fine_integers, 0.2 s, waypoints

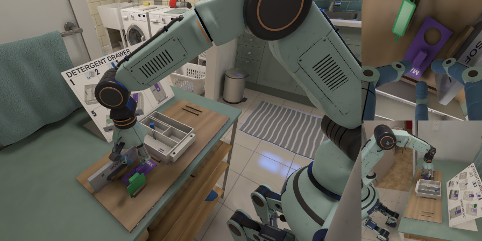R 376 404 868, 0 -1 -100, 99 16 0, 31, tips 0 -23 146, 20 12 146, -20 12 147. Base. Camera -15 532 1327, 60 -48 -63, -65 -76 -5
37591,40422,86818,20337,23891,-131,3085,0,-2341,14643,2017,1187,14629,-2035,1168,14652,0,0,0

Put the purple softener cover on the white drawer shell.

37587,40433,85618,20387,23948,-54,3098,0,-2312,14646,2022,1199,14625,-1994,1203,14649,-12,-4,0
